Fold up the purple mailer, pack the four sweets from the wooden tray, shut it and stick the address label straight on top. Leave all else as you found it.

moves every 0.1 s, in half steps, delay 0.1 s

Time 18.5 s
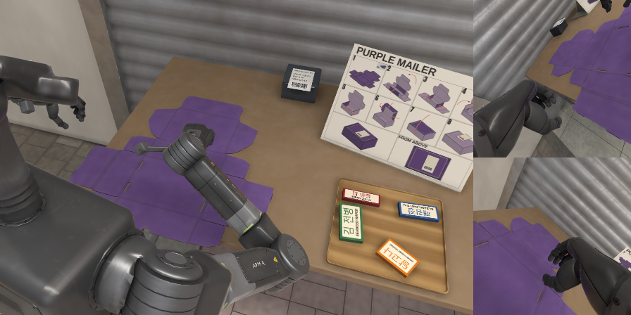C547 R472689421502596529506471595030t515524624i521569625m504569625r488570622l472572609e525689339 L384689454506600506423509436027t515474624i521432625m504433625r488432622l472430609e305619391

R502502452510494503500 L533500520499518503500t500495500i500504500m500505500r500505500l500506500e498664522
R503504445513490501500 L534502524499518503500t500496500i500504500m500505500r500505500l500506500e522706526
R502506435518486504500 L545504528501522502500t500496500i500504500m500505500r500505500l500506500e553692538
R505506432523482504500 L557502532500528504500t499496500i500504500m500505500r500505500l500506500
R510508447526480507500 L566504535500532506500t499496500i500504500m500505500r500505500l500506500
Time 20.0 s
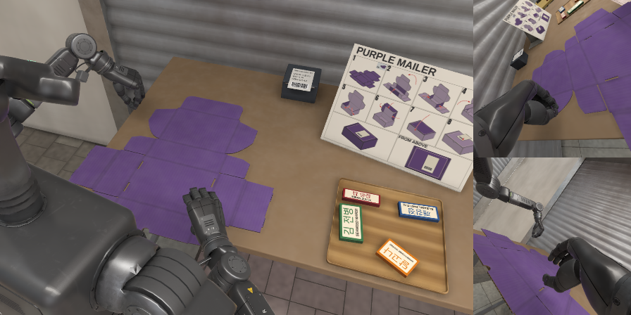C547 R471697377468564570477423560030t515524624i521569625m504569625r488570622l472572609e524682257 L423694478498600502400498501000t515453623i522446626m503451625r488449622l473447610e355667425

R439558439525480505500 L558510536500530504500t501498499i499504499m501500500
R441566462528478507500 L560526535500532504500t500502500i500502499m500499500
R442568481528476507500 L553542534500532504500t500500499
R440564510524482506500 L536568523500524504500
R437558538517486504500 L517586511
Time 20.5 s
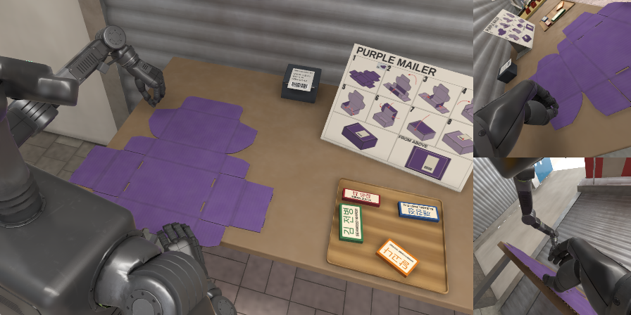C547 R455711366454545576473411537030t515524624i521569625m504569625r488570622l472572609e499693250 L436700486495600501404495527000t515456623i522446626m503450625r488449622l473447610e379660431

R450538542508492504500 L503574503
R474516522503496501500 L498536501502500499500
Lm501501500
hold
hold
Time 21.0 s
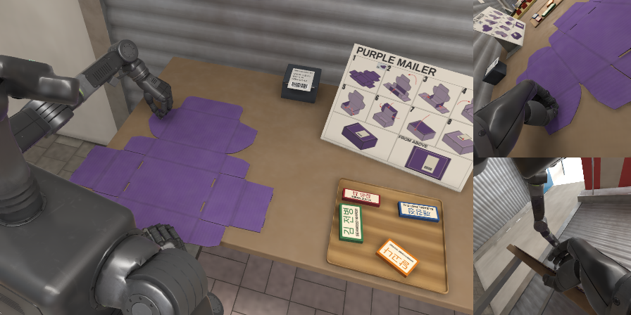C547 R447718372449540576473409530030t515524624i521569625m504569625r488570622l472572609e495700257 L437712487495600502405495530000t515456623i522446626m504451625r488449622l473447610e382662430

hold
hold
R501500502 L499500503
R501500502 L497500503
hold
hold
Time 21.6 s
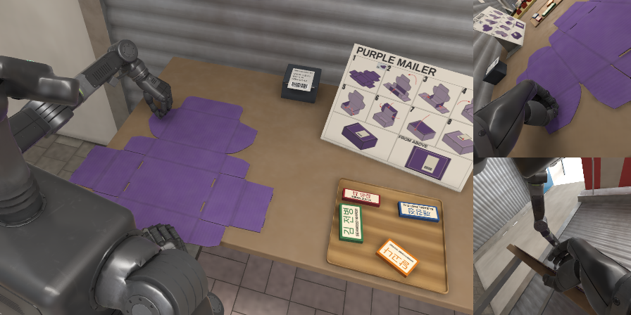C547 R447718372449540576473409530030t515524624i521569625m504569625r488570622l472572609e495700258 L437712488495600502405495530000t515456623i522446626m504451625r488449622l473447610e382662430

hold
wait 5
R504498516t500504500i500496500m500496500r500496500l500496500
R507498531t500509498i500496499m500498499
R510498543t500501500i500499500m500499500r500498500l500498500
R509500541t500504499i500498500m500499500r500499500l500499500e502520533
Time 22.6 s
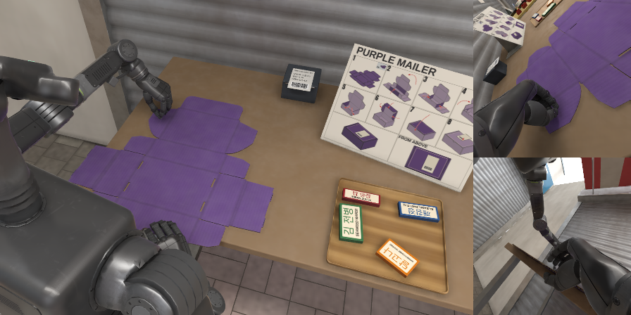C547 R448718377449540576473409530021t515530623i521566625m504567624r488567622l472569609e497703262 L437712488495600502405495530000t515456623i522446626m504451625r488449622l473447610e382662430

R505498526t501514496i500492498m500496499e497514520
R503498509t500499500i500501500m500501500e498506507
Rt500506499i500497499m500498500e502500499
Rt501511496i500494498m500496499r500495500l500495500
Rt503525489i499486495m500492497 Li500503500
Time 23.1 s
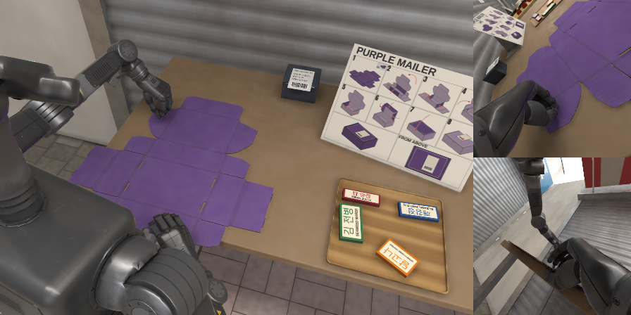C547 R449718381449540576473409530008t516539621i521560623m504564624r488565622l472567610e496705265 L437712488495600502405495530000t515456623i522446626m504451625r488449622l473447610e382662430

Rt504527486i499485495m500492497r500496500
Ri499485494 Li499503499
Rt503523487i499482493m500494498r500497500l500497500
Rt503524487i500481493m500493498r500497500
Rr500497500l501497500 Li500502499
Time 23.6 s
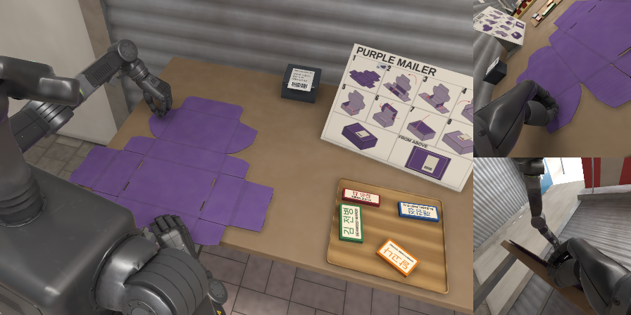C547 R449718381449540576473409530000t516544620i520559624m504559623r488559622l472561610e496705265 L437712488495600502405495530000t515456623i521446626m504451625r488449622l473447610e382662430

Rt504526486i500480492m501493498r500497500l501497500
Rt503527485m501492498r500497500l500497500
hold
Rt501529483i495480491
hold
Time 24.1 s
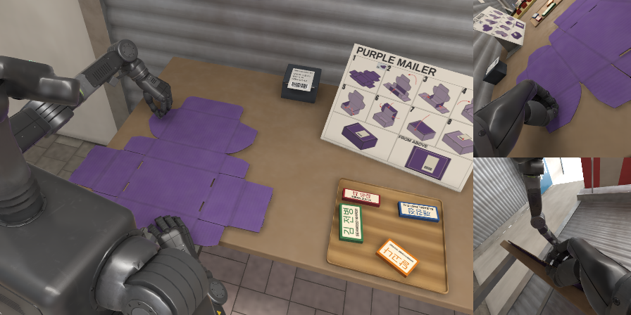C547 R449718381449540577473408530000t518543621i524557624m504557624r488556622l472557610e496705265 L437712488495600502405495530000t515456623i521446626m504451625r488449622l473447610e382662430

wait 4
R499500498
hold
hold
L500500500
L498504501
Rt502528484m500492496 L498508501
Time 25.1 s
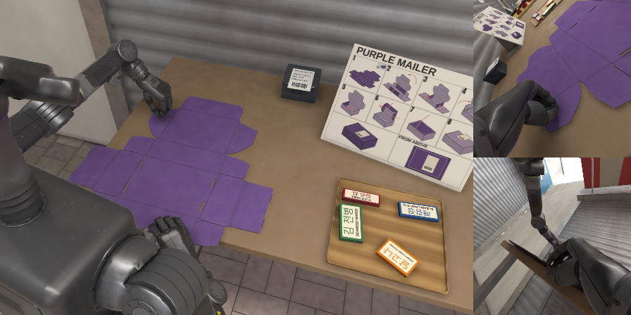C547 R449718381449540577473408530000t517544621i522558624m504557624r488556622l472557610e496705265 L436712488495600502405495530000t515456623i521446626m504451625r488449622l473447610e382662430

L498508501
L500508500
R500500500 L502508499
L502508499
L499510498
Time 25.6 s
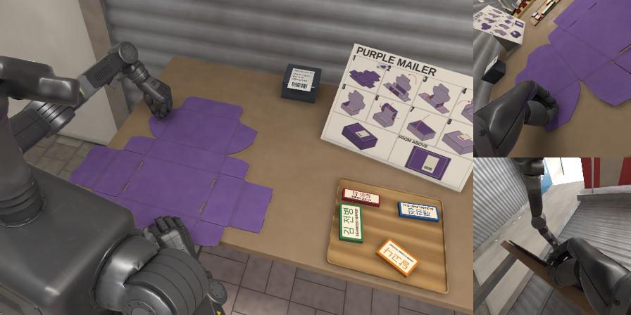C547 R449718381449540576473408530000t517544621i522558624m503557624r488556622l472557610e496705265 L436714488495600502405495530000t515456623i521447625m504451625r488449622l473447610e383662430

R500498500500500500500 L500498500
hold
hold
hold
hold
hold
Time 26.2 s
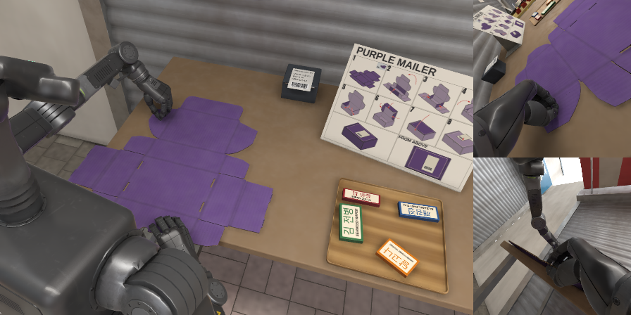C547 R449718381449539577474408529000t517544621i522558624m503557624r488556622l472557610e496705265 L436714488495600502405495530000t515456623i521447625m504451625r488449622l473447610e383662430

R500494500496500500500 L499506496
R501486502490502502500 L498510494500502500500
R501466504482500509500
R505448507476500515500t501528484i498479490m501492496 L497510497
R504436511473500519500 Lt499498499i501500500
R506434515470502517500r501495498
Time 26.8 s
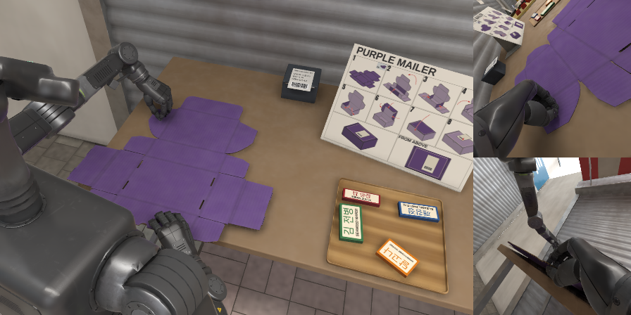C547 R450711381446544571480411541000t516543621i521557624m504557623r488556622l472557610e505702266 L437714488496600502405495530000t515457623i521448625m504451625r488449622l473447610e383663430

R507436519470502517500
R509438524471502519500
R509440529471504519500 Li500499500
R508440533471504519500
R510436539471504519500
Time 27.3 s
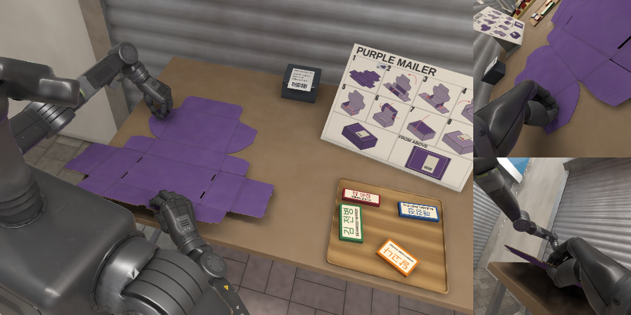C547 R451695385440551561495421562000t516543621i521556624m504556623r488555622l472557610e527694280 L437714488495600502405495530000t515457623i522448625m504451625r488449622l473447610e383663430

R513430546468506518500 Lt499498499i500499501
R516428554466506519500
R518432560466506519500
R520438565466508517500
R519440570468508516500e536444602 Lt499498499
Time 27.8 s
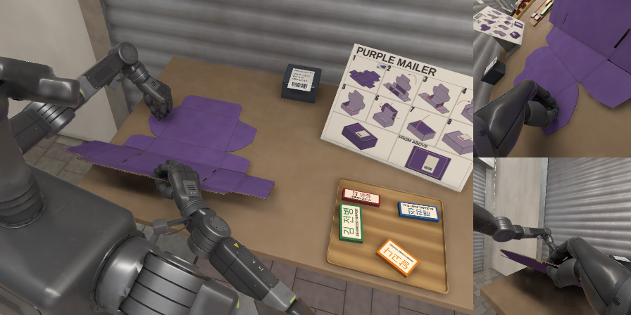C547 R455679396433556550510441580000t516544621i521556624m504556623r488555622l472557610e542682304 L436714488495600502405495530000t515458623i521449625m504451625r488449622l473447610e383663430

R519446570471508515500 Li500497501
R520450571474510516500
R521458573476512515500 Li501497501
R524462576477514513500
R526468580477514513500
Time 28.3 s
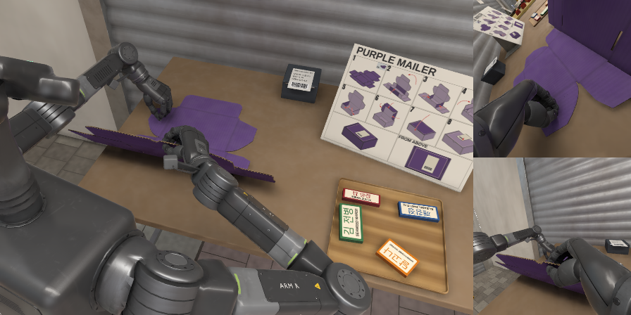C547 R460667412430558542522463590000t516543621i521555624m504556623r488555622l472557610e546671324 L436714488495600502405495530000t515458623i522449625m504451625r488449622l473447610e383663430

R526472582478514515500e492468565
R528480586476516515500e490470564
R529486590476518515500 Lt499499499
R530498593473518514500t504530483i499484492m501495498r500497499
R531508595473520514500t504531482
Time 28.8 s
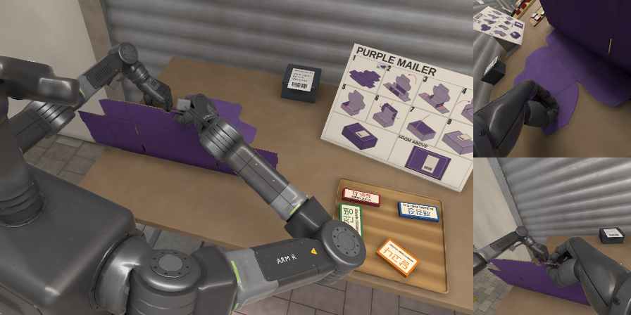C547 R466661432429561536533484593000t515541622i521553623m504554622r488554621l472557610e543662340 L436714488495600502405495530000t515458623i522449625m504451625r488449622l473447610e383663430

R532518597471522515500t504532482r500498499
R532528599470522516500m500497498r500499500 L493504498
R532542599467522514500t504533481e455488564 L471474502
R532552597467524514500l501498499e451490563 L442442511
R527560590468522512500i496483491r500498499e444494561 L413426519
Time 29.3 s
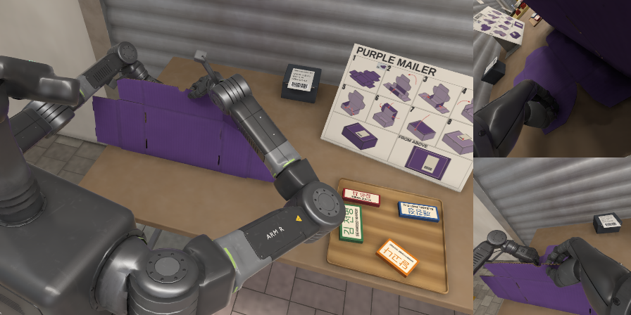C547 R474666456429565526544513589000t517543622i524556624m505554623r488554622l472557609e534655357 L433712488495600502405494530000t515457622i522446626m504451625r488449622l473447610e378662430

R522560583469518509500t502529483i495479489m500496498r500499499e434492563 L397438521500498500500t499499500i499501500
R520570578467514508500t502530483i498477489m500494498r500496498e423490567 L389452522500486500500
R519574570469512507500t503529484e416488566 L389460522500474500500i499502499
R513552542480508503500 L391464517498464501500
R509522518 L393462510500460500500t501485494i499509496m500503498
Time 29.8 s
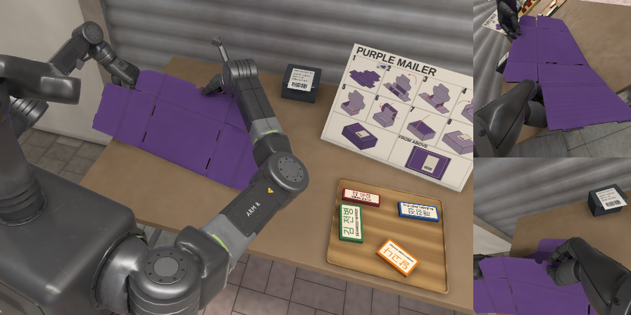C547 R478681475425565514550540577000t518542622i521555624m505552622r488550620l473556609e516652372 L408699494495600501402495519000t515457622i521446625m504451625r488449622l473447610e361658430

Rt501532482i499479490m500498499r500499500 L394464486500462500500t503470485i498517492m500507496
L403464462500466500500t505464479i498521490m501510495
L431470453m501509495
Rt500531482i499477488m500496498 L464478456t505469481i497521489m500510494
R504502499 L485484461499504498500
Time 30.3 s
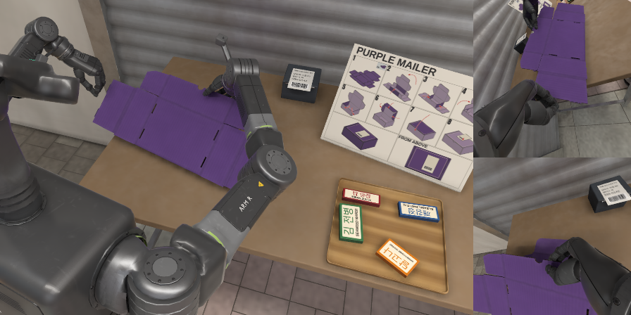C547 R479682476426565514551541576000t518545622i520557625m505554623r488549620l473556609e516652372 L386691489495600500400495494000t515450621i522446626m505451625r488449622l473447610e338661421

R504502499t499529483i499475487 L487484460499506498500
L485484461499506498500t505475484i498520491m503507496
L483482459500506500500t504483489i498515493m502505497
L485484459500506500500t502491494i500511496m501503498
L485484461t500499498i501508498m500501500
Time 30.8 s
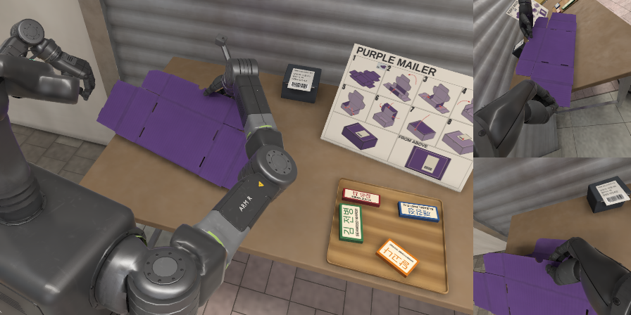C547 R479682476426566515551541575000t518545622i521557625m505554623r488549620l473556609e516652372 L382688480495600500400495498000t515447620i522444626m504452624r488449622l473447610e329661415

L491490476499502498500t499508501i500502500m500499501
Rt498529483 L498494488t498508501i499501500
L501498497500502500500t498506501i499501500m500498501
hold
hold
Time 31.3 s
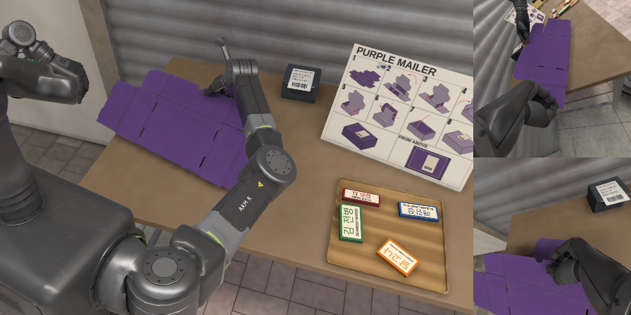C547 R479682476426566515551541575000t518545622i521557625m505554623r488549620l473556609e516652372 L380686476496600500400496500000t516452619i523445627m504453624r488449622l473447610e327661414

R495474474509498497500 L496492482500502500500e484490491
R488448451518496496500t497528483r500501500 L488486468500504500500
R484434433524494495500 L484482457500504500500
R480436429525492497500r500499500 L486482456499506498500
R478442423525490497500r501497499 L487484458
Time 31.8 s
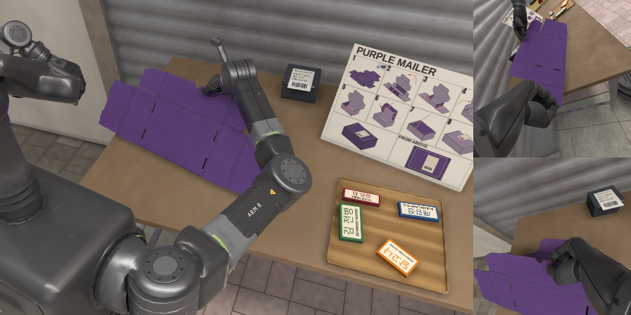C547 R477674467427565520550531581000t517545621i521557625m504554623r488551620l473556609e528654363 L378684470496600500400496502000t516452619i523445627m504453624r488449622l473447610e321658409

R477450421523490498500 L485484461499506498500
R476460417518486502500e545506449 L487482460500506500500
R474468414512482504500 L489482459500506500500
R475478409508480504500 L491482459500504500500
R475486411504480505500 L491482459499504498500
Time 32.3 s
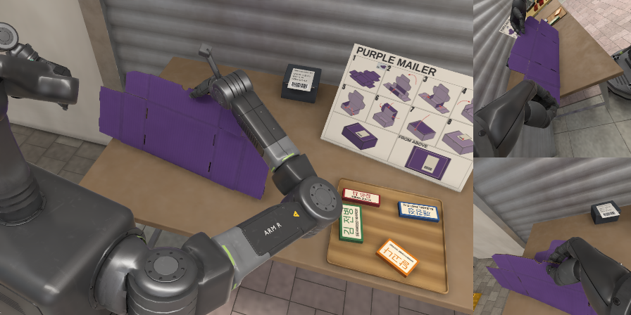C547 R471664448425562522541517589000t516544622i521556625m504554623r488552621l473555609e539656350 L375681461497600500400497507000t516452619i523445627m504453624r488449622l473447610e313653403

R478494423498484505500 L491482459499506498500
R481502439490488508500 L491482459
R485512448484490508500 L491482459500506500500
R486522450481492507500 L493482458500506500500
R488534451481492507500t499532482i499480489m500496499 L497482458500506500500e478378463
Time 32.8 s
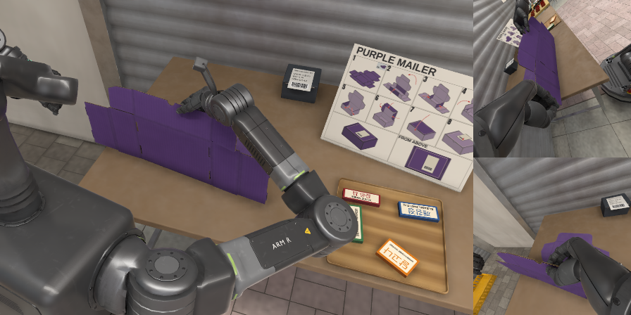C547 R465662431420559511530523593000t516542622i521554624m504554623r488552621l473555609e542658344 L372677451497600501401497512000t516452619i523445627m504453624r488449622l473447610e305639395

R491544452481492507500t504533481i499483492m500494498r500496498 L502480459498506501500e488376468
R495554459482494504500 L504482460499504498500
R496556467484496504500e507520485 L509490460499504498500i499502499
R497544474487496505500t501530482i502479490m500495497 L511488462499504498500
R495542476489496504500 L513492459499506498500
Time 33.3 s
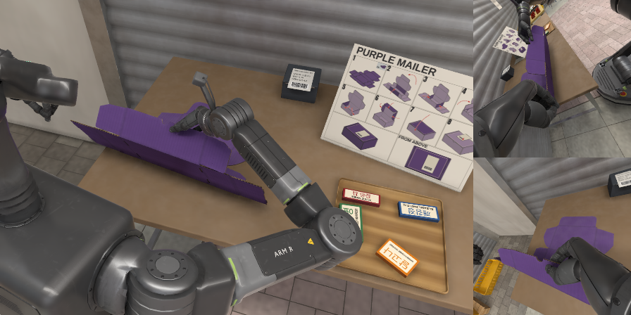C547 R462670421417555501524535590000t519545622i517557625m504553623r488548619l473555609e544661339 L373673441498600501401498516000t516452619i523445626m504453624r488449622l473447610e303617387

R496546478489498504500t500528483i502477489 L517496460499506498500i500502500m499497501
R495548481489498504500 L522498462500506500500
R496552484489498504500t497528484m501498499 L527502464498506501500
R500552487489498504500 L529506468500506500500m500498501
R500556489490498502500 L531508469499506498500
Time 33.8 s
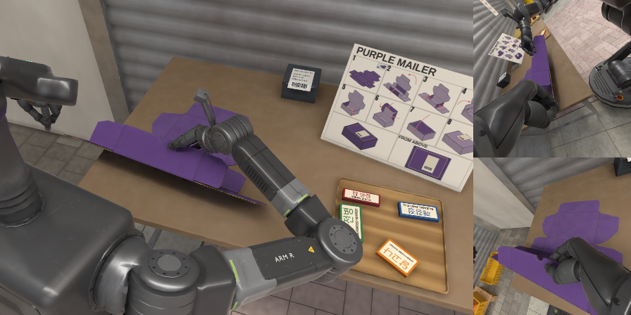C547 R460680415415552494520544587000t522546621i519557625m505550622r488548619l473555609e544666336 L378673431498600500402498521000t515453620i523446627m503452624r488449622l473447610e303615385

R502558493491498503500t495527484i500476488 L532510471
R499558496491496503500 L534510472500504500500
R499556498489496504500m500495497 L534512472500506500500
R500554500491498503500 L535512474499506498500e504516516
R503556501493500503500t496529482i498479489 L535512474499506498500e504518518
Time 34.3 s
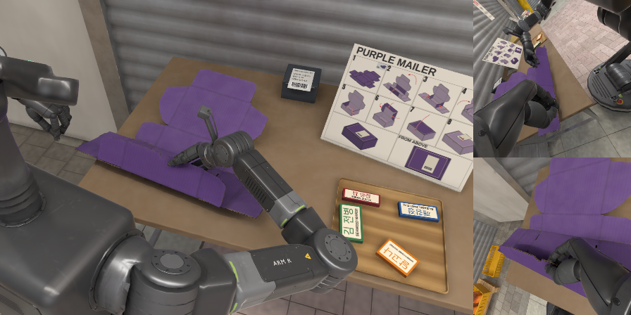C547 R459694414414549487517552584000t520544622i521556625m505553623r488550620l473555609e542672334 L385676425499600500403499525000t515453620i523446627m504452625r488449622l473447610e303618388

R503556501493500503500 L533512475i499502499e504524518
R503550503493500503500 L535510474500506500500
R503534501t496532481i497482491m500495498r501497499 L535512474499506498500
L533510475499506498500
L522506483
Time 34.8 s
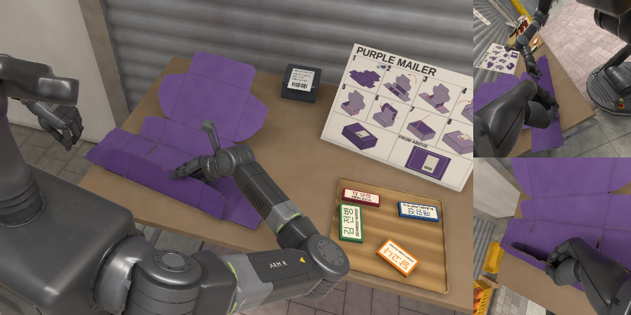C547 R460705414413546485515556581000t519542623i521555624m504553623r488551620l473555609e539676334 L393680419500600500405500530000t515453620i522446626m504452625r488449622l473447610e304631393

R501500497500500500500
R500496489512498498500t497531482i500481491r500496498
R497490480528496494500 L503498497
R495488474535494491500e516500462
R494486472537494491500
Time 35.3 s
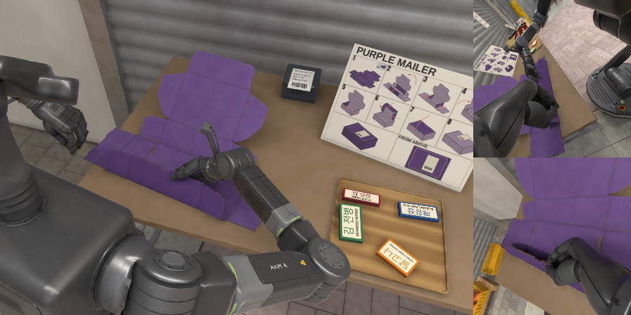C547 R459704412414550489515546588000t519542623i523555624m504553623r488551620l473555609e541676329 L395680417500600500405500531000t515453620i522446626m504452625r488449622l473447610e305638394

R492488473537492491500 Lm500499500
R492490473538492492500
R493492475537492491500
R493494475535492491500
R496496482523494494500
